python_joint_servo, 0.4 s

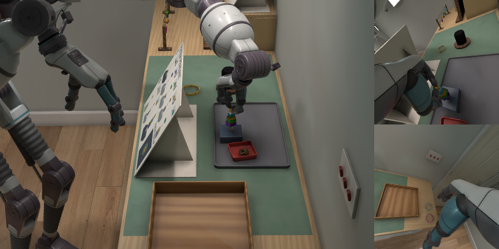R joints 103 58 -46 108 -113 97 -141, 729 -329 420, 0 0 -100, 100 0 0, 119, tips 21 -14 152, 30 130 154, 6 130 155. L joints 119 28 -109 64 108 -112 -167, 783 259 116, 0 0 -100, 93 -37 0, 1, tips 24 -42 133, 27 -73 135, 9 -55 79. Torso joints 450. Base. Camera 1518 -1173 1150, -44 70 -56, 85 52 -2
right.servo_j([1.805, 1.006, -0.803, 1.884, -1.977, 1.684, -2.460])
right.gripper.move(0.119)
right.move_thumb(0.021, -0.014, 0.152)
right.move_index(0.030, 0.130, 0.154)
right.move_middle(0.006, 0.130, 0.155)
left.servo_j([2.077, 0.489, -1.903, 1.110, 1.891, -1.950, -2.920])
left.gripper.move(0.001)
left.move_thumb(0.024, -0.042, 0.133)
left.move_index(0.027, -0.073, 0.135)
left.move_middle(0.009, -0.055, 0.079)
torso.move(0.450)
base.move(0.000, 0.000, 0.000)

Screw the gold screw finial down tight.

right.servo_j([1.805, 1.005, -0.803, 1.884, -1.978, 1.685, -2.460])
left.servo_j([2.057, 0.493, -1.874, 1.059, 1.968, -1.941, -2.767])
left.gripper.move(0.003)
left.move_thumb(0.024, -0.040, 0.133)
left.move_index(0.027, -0.074, 0.135)
